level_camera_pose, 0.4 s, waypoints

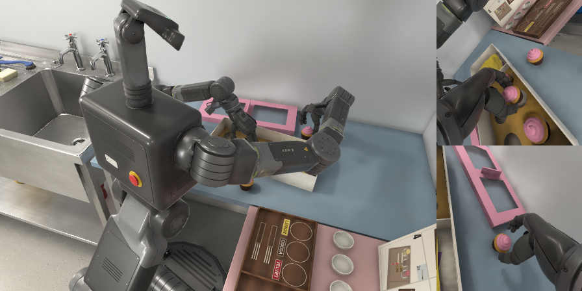R 375 798 1022, 0 100 0, -36 0 93, 61, tips 14 8 125, 23 85 125, 7 85 126, -10 40 66, -21 39 60. L 96 784 895, 0 100 0, -81 -1 58, 41, tips 15 -18 124, 23 -74 125, 6 -74 125, -10 -41 59, -21 -40 54. Base. Camera 857, 1 66 75, 100 -1 0
R594700505500600500464500593061t500500500i500500500m500500500r500500500l500500500 L524696474500600500419499558041t500500500i500500500m500500500r500500500l500500500 B500500500

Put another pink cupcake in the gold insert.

R594705505500600500464500593062r500500499 L524704474500600500419500558026t501494500i500503499m500501500l500501500
